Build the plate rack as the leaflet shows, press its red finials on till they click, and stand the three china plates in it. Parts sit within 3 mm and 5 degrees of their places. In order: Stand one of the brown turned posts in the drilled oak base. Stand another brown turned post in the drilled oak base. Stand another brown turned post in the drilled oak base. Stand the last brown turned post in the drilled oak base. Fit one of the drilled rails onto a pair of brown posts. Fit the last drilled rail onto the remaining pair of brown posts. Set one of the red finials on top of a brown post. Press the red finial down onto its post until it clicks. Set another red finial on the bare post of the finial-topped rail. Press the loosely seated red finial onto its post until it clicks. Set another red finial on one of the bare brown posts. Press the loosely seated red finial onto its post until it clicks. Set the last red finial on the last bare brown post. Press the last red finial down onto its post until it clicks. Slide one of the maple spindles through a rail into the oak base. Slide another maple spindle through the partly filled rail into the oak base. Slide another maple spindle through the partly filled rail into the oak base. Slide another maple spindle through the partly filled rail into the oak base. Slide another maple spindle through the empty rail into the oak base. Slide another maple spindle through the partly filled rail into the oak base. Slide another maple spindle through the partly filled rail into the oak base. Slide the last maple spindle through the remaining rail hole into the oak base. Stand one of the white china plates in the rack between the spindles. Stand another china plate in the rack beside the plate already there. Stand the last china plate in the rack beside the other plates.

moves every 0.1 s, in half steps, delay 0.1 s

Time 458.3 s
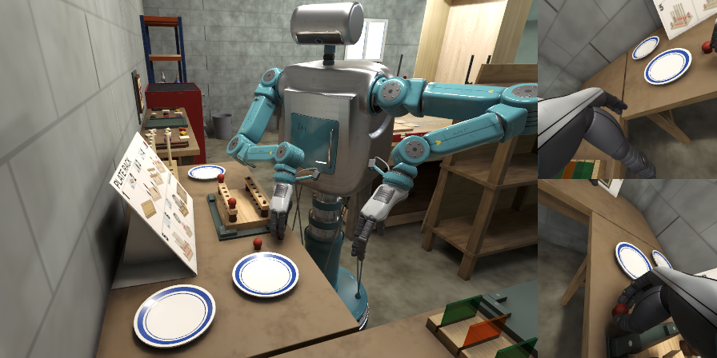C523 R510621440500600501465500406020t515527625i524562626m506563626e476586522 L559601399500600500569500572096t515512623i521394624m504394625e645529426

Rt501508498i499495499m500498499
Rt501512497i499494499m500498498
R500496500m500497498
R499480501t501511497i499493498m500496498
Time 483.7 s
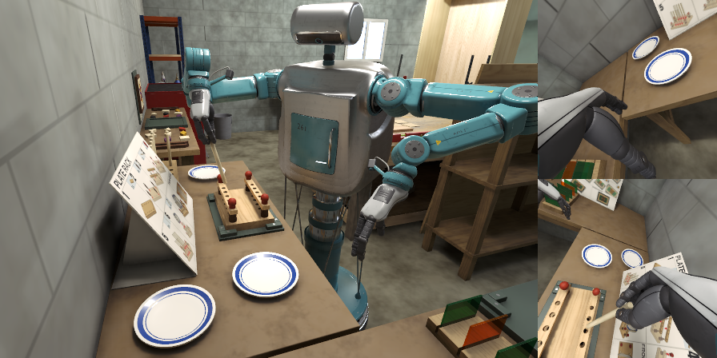C523 R461560462519596522488524404002t516538624i524553625m506557625e435539538 L559601399500600500569500572096t515512623i521394624m504394625e645529426

R541526436504500496500
R526534460
R511534483
R503522497
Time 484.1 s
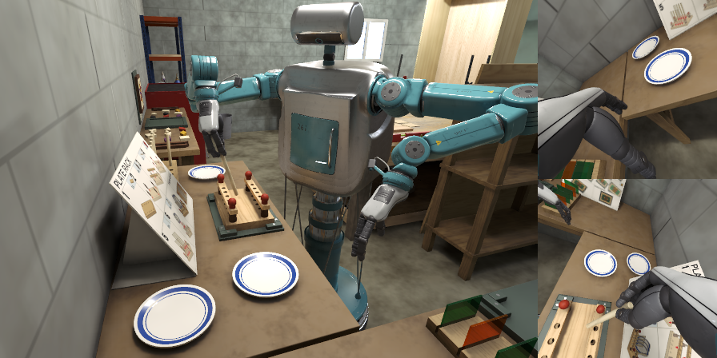C523 R467567452521595524489527404002t516538624i524553625m506557625e440541529 L559602399500600500569500572096t515512623i521394624m504394625e645529426

hold
hold
Rm499494497
R496500501
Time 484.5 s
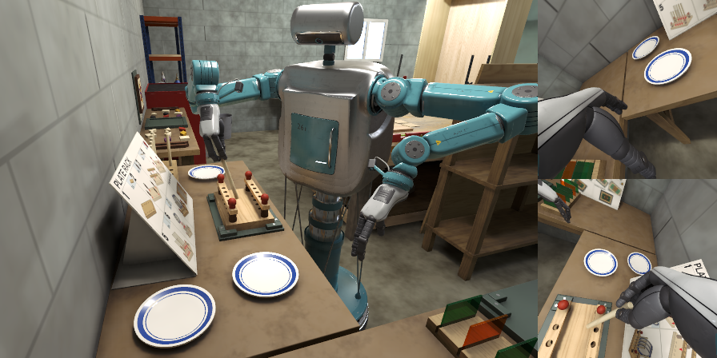C523 R467567452521595523489526404002t516538624i524553625m506557625e440542529 L559601399500600500569500572096t515512623i521394624m504394625e645529426

R479502504499500501500
R465504507496500501500
R472506506496500501500
R489506503499500501500
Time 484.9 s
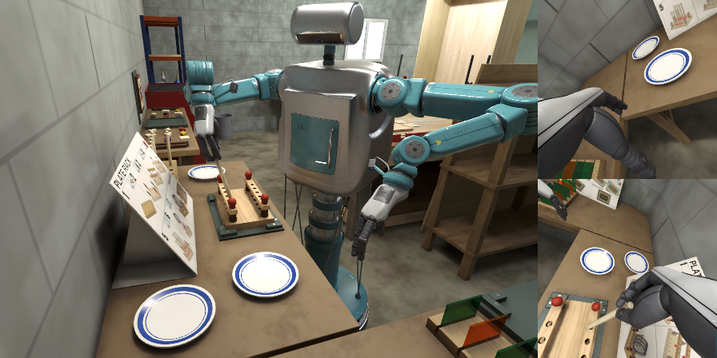C523 R462568453520596521489524404002t516538624i524552625m505557625e438542532 L559601399500600500569500572096t515512623i521394624m504394625e645529426

R500506500
R499504499
R497502497
R496502496
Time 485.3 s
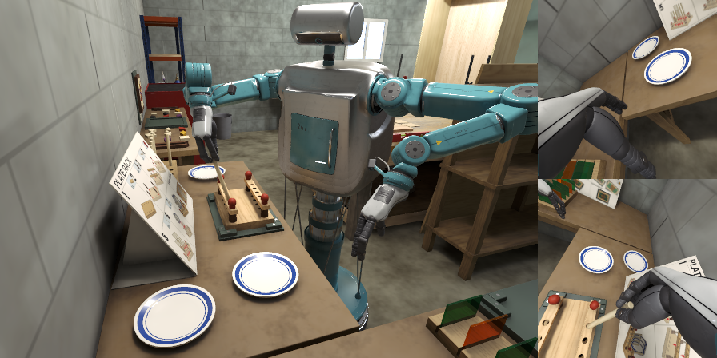C523 R461569453520596521489524404001t516538624i524552625m505557625e438543532 L559601399500600500569500572096t515512623i521394624m504394625e645529426

R496502493
R496502496499500501500t499508497
R507498510491500508500
R521494524483500517500
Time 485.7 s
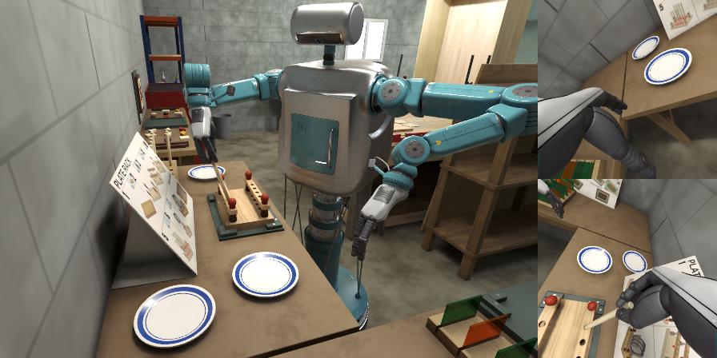C523 R461569453517597519488521403001t516539623i524552625m505557625e438543533 L559602399500600500569500572096t515512623i521394624m504394625e645529426

R530492533479500518500
R531496534479500518500
R528500531482500516500e487502535
R524500527484500513500
